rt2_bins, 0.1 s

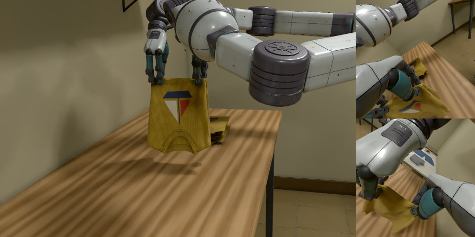R 837 146 1099, 0 0 -100, -3 100 0, 2, tips 21 41 154, 28 63 155, 6 64 155. L 703 130 1100, 0 0 -100, -3 100 0, 2, tips 21 -42 154, 32 -64 154, 6 -64 155. Base. Camera 355 1431 1325, 30 -92 -26, -95 -30 -4

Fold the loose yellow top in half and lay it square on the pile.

0 128 120 129 128 128 128 255 128 128 128 128 128 128 128 128 128 127 120 129 128 128 128 255 128 128 128 128 128 128 128 128 128 128 128 128
